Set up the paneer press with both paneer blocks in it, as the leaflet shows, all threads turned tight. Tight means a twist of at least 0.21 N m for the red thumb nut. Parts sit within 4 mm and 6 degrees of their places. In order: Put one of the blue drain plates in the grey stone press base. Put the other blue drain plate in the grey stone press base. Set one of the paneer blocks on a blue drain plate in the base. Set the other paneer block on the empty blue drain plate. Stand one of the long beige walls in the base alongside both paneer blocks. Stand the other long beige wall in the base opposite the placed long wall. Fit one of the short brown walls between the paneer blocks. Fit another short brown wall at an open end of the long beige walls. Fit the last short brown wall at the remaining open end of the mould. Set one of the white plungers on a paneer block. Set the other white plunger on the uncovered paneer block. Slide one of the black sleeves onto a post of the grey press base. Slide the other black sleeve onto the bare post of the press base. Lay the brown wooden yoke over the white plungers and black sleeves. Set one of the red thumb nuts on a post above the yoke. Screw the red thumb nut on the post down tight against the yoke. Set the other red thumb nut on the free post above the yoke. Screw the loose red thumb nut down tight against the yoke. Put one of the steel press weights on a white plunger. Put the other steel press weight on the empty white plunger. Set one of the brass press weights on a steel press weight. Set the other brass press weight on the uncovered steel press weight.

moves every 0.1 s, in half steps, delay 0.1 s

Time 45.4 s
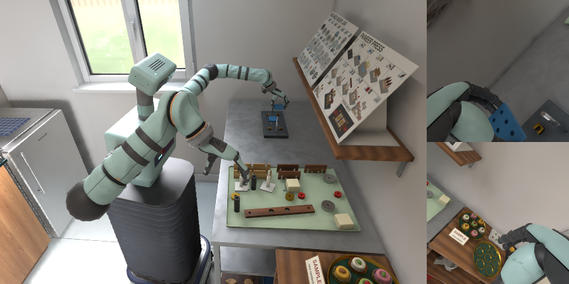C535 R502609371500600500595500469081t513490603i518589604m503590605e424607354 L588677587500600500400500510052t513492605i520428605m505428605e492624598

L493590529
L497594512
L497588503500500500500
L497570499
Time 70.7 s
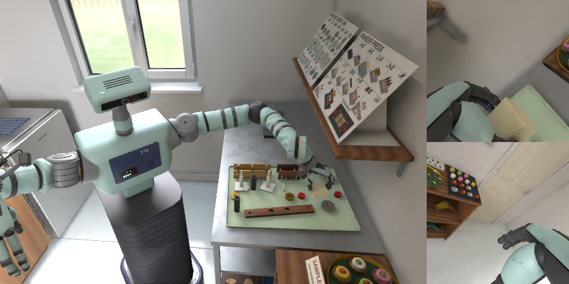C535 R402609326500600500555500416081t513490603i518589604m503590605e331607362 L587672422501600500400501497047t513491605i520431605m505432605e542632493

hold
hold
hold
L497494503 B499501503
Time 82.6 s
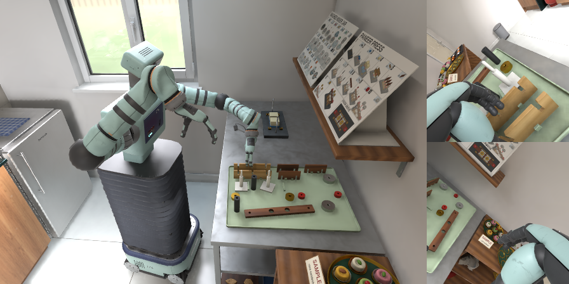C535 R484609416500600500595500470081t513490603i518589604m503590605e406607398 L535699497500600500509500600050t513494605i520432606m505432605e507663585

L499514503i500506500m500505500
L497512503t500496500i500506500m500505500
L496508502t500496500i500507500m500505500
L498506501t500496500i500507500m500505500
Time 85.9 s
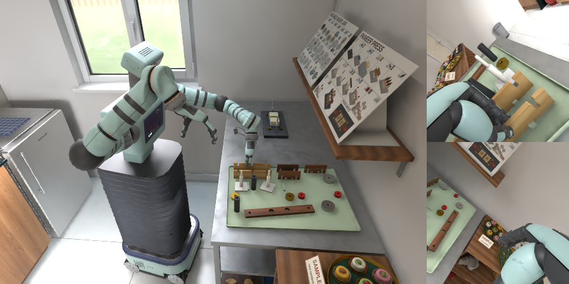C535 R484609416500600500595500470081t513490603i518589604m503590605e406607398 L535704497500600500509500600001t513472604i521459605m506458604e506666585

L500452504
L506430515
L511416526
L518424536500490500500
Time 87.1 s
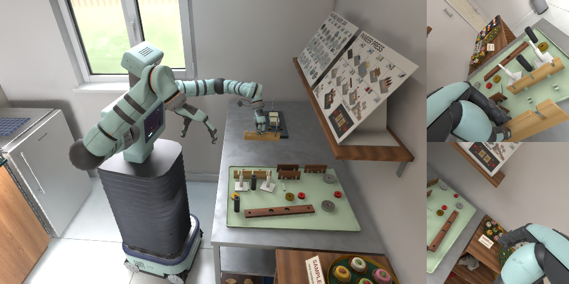C535 R484609416500600500595500470081t513490603i518589604m503590605e406607398 L552676525500600500467500594000t510471604i520460605m507456605e505648606

L547476584500464500500
L547478584502464499500
L547478584502464499500
L549476583500462500500
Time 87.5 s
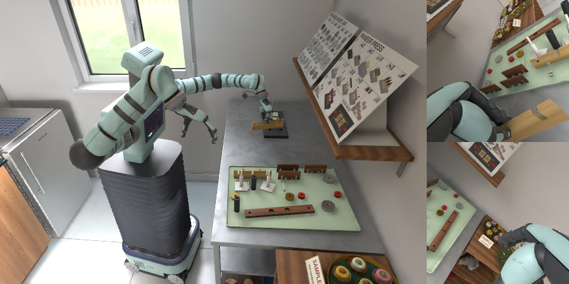C535 R484609416500600500595500470081t513490603i518589604m503590605e406607398 L563672544500600500442500582000t510471604i520460605m507456605e501643615

L547478584500464500500
L547478584502464499500
L547476582502464499500
L547476582501464497500
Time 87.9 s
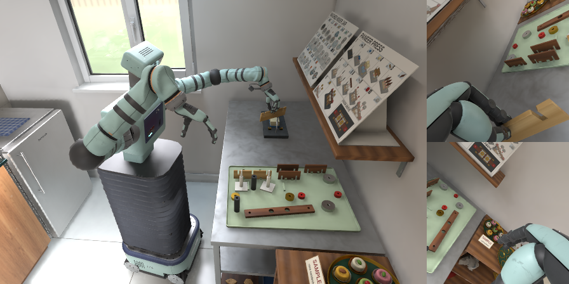C535 R484609416500600500595500470081t513490603i518589604m503590605e406607398 L576667565499600500419500559000t510471604i520460605m507456605e498639620

L547478582499464498500
L546480580500462500500
L544484577502464499500
L540496568502464499500
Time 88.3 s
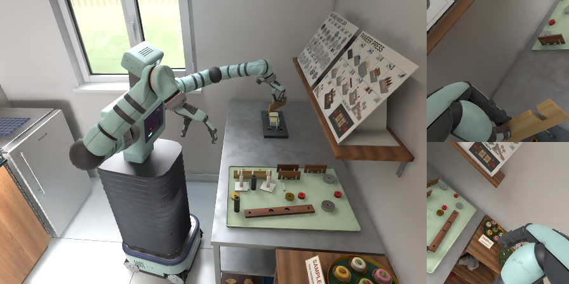C535 R484609416500600500595500470081t513490603i518589604m503590605e406607398 L585663581499600499407500537000t510471604i520460605m507456605e499637620

L534508559502464499500
L529528551501474497500
L525548542501484497500
L517572530e507526491
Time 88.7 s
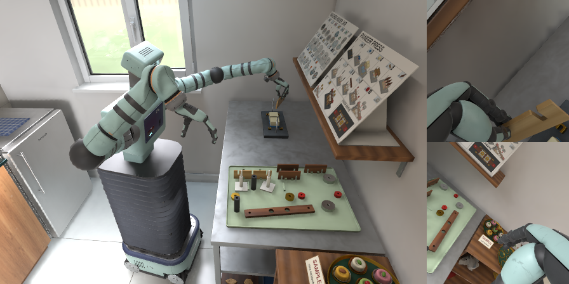C535 R484609416500600500595500470081t513490603i518589604m503590605e406607398 L593666595500600499401500514000t510471604i520460605m507456605e501637617

L509586516
L501576508
L498554501
L496526500
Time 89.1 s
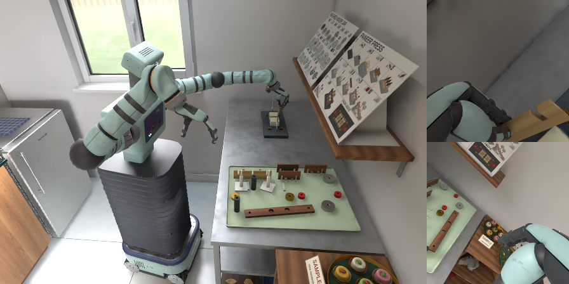C535 R484609416500600500595500470081t513490603i518589604m503590605e406607398 L597683600500600499401500510000t510471604i520460605m507455605e501644616

hold
hold
L497496499
hold
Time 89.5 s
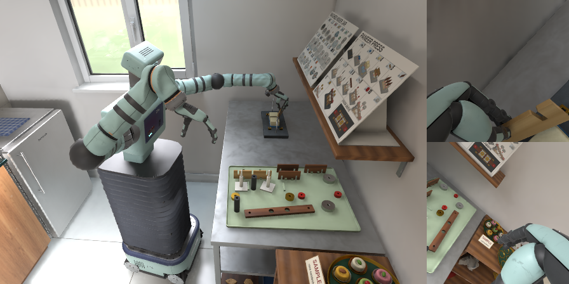C535 R484609416500600500595500470081t513490603i518589604m503590605e406607398 L596687600500600499401500510000t510470604i520460605m507455605e501645616

L497494499
L497486499500498500500
L497476499501494497500
L498480496504482494500
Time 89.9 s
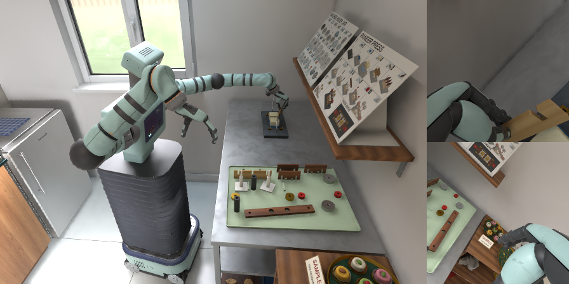C535 R484609416499600500595500470081t513490603i518589604m503590605e406607398 L597686600500600499400500510000t510470604i520460605m507455605e501645616

L498490496506470493500
L498498496505466491500
L498504496505466491500
L498510496504474494500
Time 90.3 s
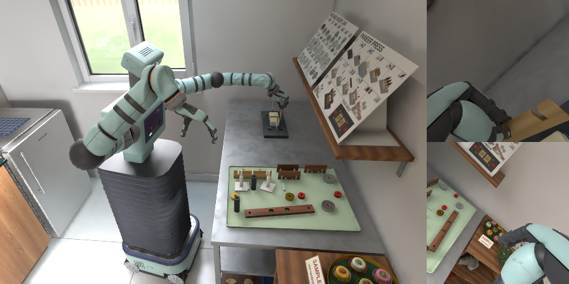C535 R484609416500600500595500470081t513490603i518589604m503590605e406607398 L597684599505600503401505490000t510470604i520460605m507455605e500643617

L498512496502484495500
L497506499
L498500501502498499500
hold
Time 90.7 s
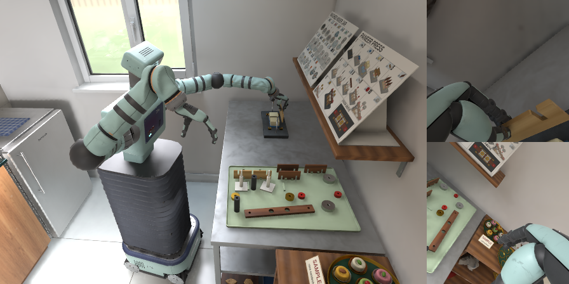C535 R484609416499600500595501470081t513490603i518589604m503590605e407607398 L597687599508599506403509477000t510470604i520460605m507455605e501644617

hold
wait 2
L496496500
L495496498
hold
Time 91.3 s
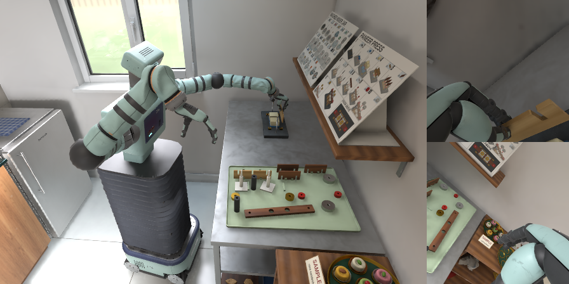C535 R484609416500600500595500470081t513490603i518589604m503590605e406607398 L597687599508599507403509477000t510470604i520460605m507455605e501644616

hold
L496502500504500500500
L496510500508500499500
L496518500
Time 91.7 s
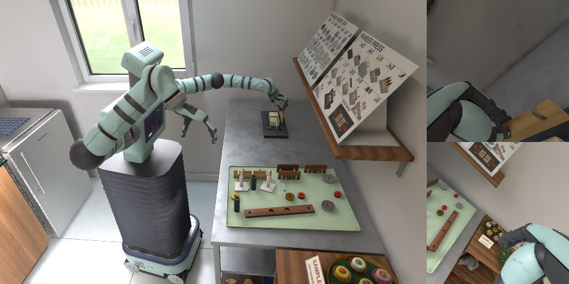C535 R484609416500600500595500470081t513490603i518589604m503590605e406607398 L597688599508599509403510477000t510470604i520460605m507455605e501644616

L496524500
L496526500
L494524501502500499500
L494518501
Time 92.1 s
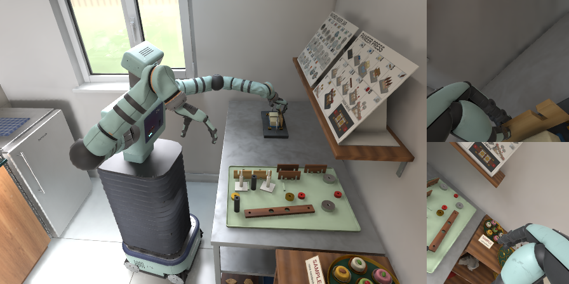C535 R484609416500600500595500470081t513490603i518589604m503590605e406607398 L597694599509599510403511477000t510470604i520460605m507455605e501647616

L497510499
L497504497
L496500495
L497502499496500500500
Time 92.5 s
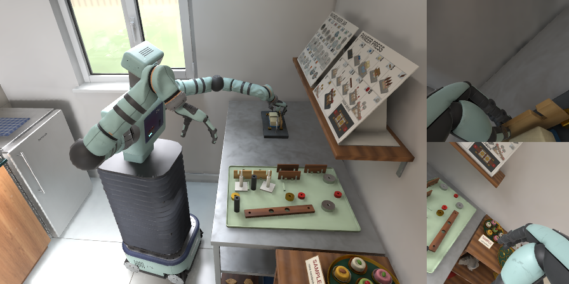C535 R484609416500600500595500470081t513490603i518589604m503590605e406607398 L596697598509599511403511477000t510470604i520460605m507455605e500648616

L499504503494500501500
L498504505494500501500
L497502503
hold
